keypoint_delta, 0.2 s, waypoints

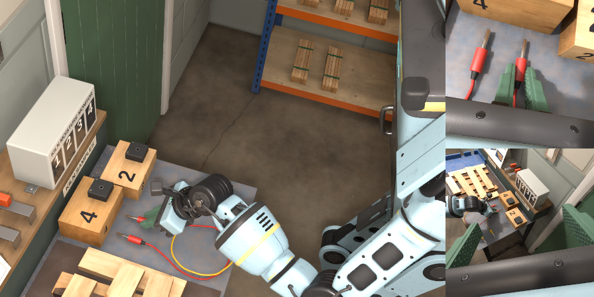R 191 567 1070, -71 50 -50, -69 -34 64, 110. L -50 1116 752, -62 77 18, 26 -1 96, 14. Base. Camera 1132, 8 75 66, 99 -11 0

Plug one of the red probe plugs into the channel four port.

R501500501499499499500499500 L510480499496500489504500515 B499500500
